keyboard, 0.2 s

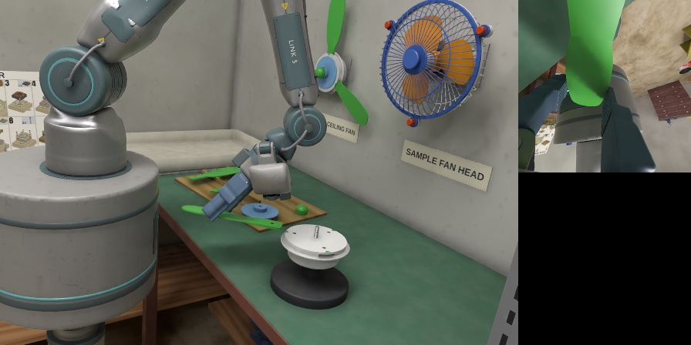R -60 350 814, -65 76 -7, -25 -30 -92, 57. Camera 481, 3 31 95, 100 -10 0

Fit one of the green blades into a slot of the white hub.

> a1 f4 s1 x9
